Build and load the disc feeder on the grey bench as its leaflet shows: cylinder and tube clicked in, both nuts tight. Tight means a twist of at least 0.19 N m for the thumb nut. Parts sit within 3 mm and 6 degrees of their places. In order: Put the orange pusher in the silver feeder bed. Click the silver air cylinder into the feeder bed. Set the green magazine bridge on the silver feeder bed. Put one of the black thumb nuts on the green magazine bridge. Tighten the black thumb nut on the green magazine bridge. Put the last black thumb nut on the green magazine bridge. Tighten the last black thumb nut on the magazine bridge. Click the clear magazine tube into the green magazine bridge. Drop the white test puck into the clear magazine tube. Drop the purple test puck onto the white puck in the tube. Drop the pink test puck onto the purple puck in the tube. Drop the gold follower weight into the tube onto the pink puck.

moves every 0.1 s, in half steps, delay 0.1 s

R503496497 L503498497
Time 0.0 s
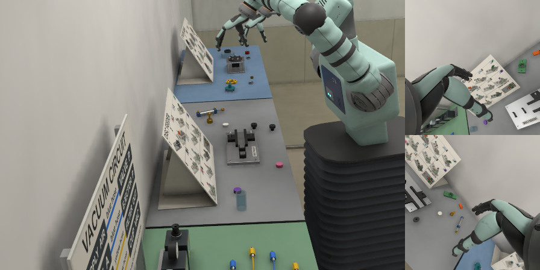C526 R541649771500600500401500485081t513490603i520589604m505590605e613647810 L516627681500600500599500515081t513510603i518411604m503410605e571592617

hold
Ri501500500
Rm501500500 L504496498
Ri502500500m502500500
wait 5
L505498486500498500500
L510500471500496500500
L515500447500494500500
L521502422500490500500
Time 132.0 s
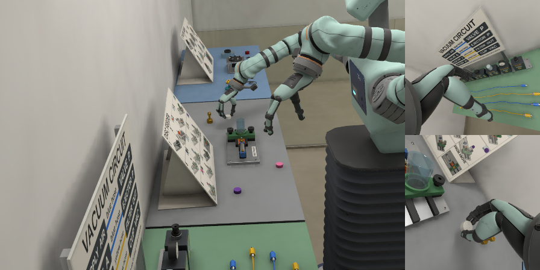C526 R511713736500600500407500463022t513520605i520554605m506555605e598645769 L538624510500600500582500557081t513510603i518411604m503410605e630596521

R538438397
R535452403
R532470416
R522494445
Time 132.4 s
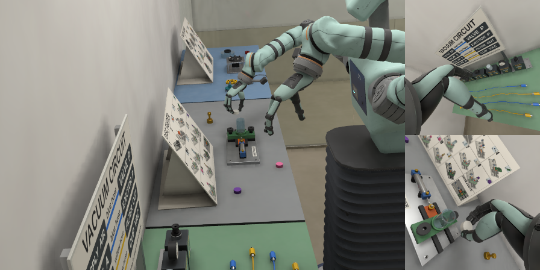C526 R519701715499600500407500463022t513520605i520554605m506555605e596642769 L538624510500600500582500557081t513510603i518411604m503410605e630596521

R511512472
R506512490
hold
hold
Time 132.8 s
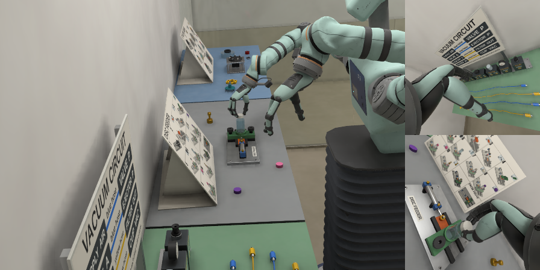C526 R521703709500600500407500463022t513520605i520554605m506555605e595644768 L538624510500600500583500556081t513510603i518411604m503410605e630596521

hold
R500500500501500499500
R500506500507500495500
R500508500508500497500
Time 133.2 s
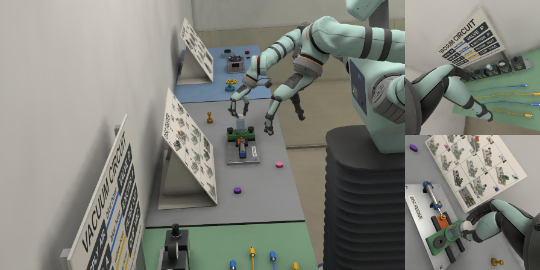C526 R521704709502600502407502463022t513520605i520554605m506555605e594644768 L538624510500600500582500557081t513510603i518411604m503410605e630596521

R501506499504500498500
R503504500
R503504500
R503502500
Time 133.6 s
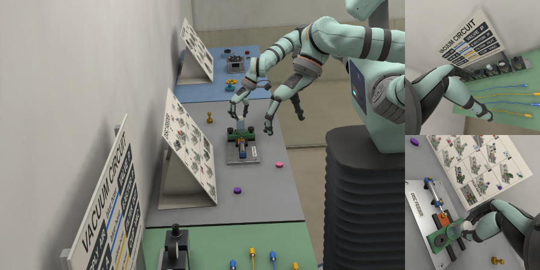C526 R521706709503600504407504463022t513520605i520554605m506555605e593645767 L538624510500600500583500557081t513510603i518411604m503410605e630596521

R501500501
hold
R503498500
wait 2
Ri500498500
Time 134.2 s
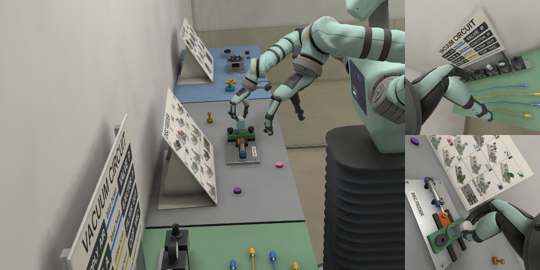C526 R521706709503600504407504463022t513520605i520554605m506555605e593645767 L538624510500600500582500557081t513510603i518411604m503410605e630596521

Rt500501500i500499500m500499500
Rt500499500i500501500m500501500
Rt500499500
Rt500498500i500502500m500502500
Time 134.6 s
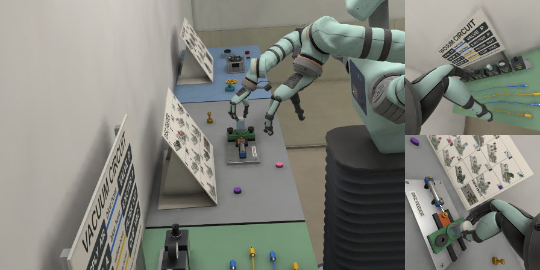C526 R521706709503600504407504463024t513519605i520555605m506556605e593645767 L538624510500600500582500557081t513510603i518411604m503410605e630596521

Rt500498500i500503500m500503500
Rt500497500i500503500m500504500
Rt500499500i500504500m500504500
hold
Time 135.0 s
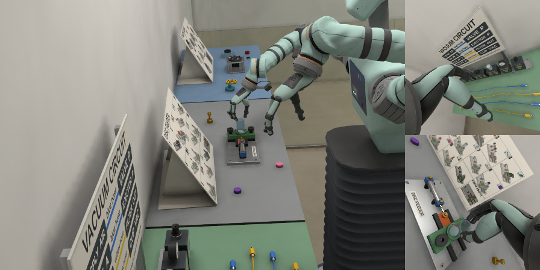C526 R521706709503600504407504463030t513517605i520558605m506559605e593645767 L538624510500600500582500557081t513510603i518411604m503410605e630596521

Rt500501500
hold
hold
R501486493
R499478480
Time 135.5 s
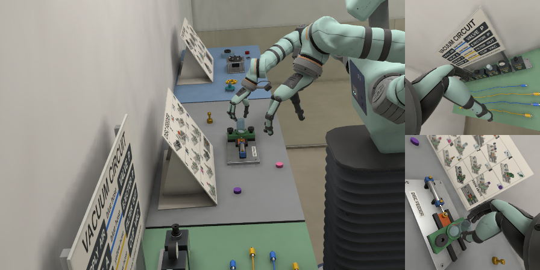C526 R521705709503600504407504463030t513518605i520560606m506561605e592645767 L538624510500600500582500557081t513510603i518411604m503410605e630596521

R497482449
R494492417t500499500i500502500m500502500
R491506393499500501500t500496500i500505500m500504500
R489518380i500504500
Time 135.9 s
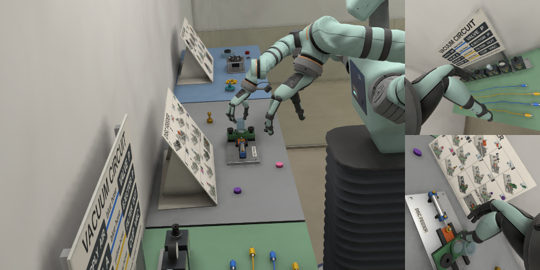C526 R519704692502600504407504463033t513517605i520562606m506562606e581651760 L538624510500600500582500557081t513510603i518411604m503410605e630596521

R490524376499500501500
R491526377497500503500
R491526377
R491524377497500503500e439538400
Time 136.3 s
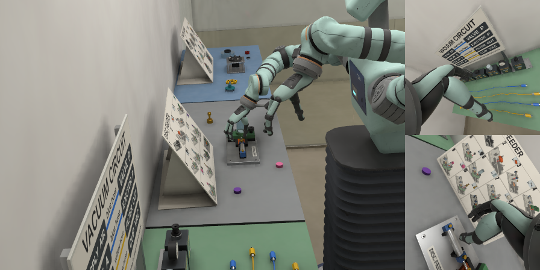C526 R517710668502600503407503463038t512514605i520565606m506565606e568660747 L538624510500600500582500557081t513510603i518411604m503410605e630596521

R490526376
R490526376
R491526377497500503500
R490528382
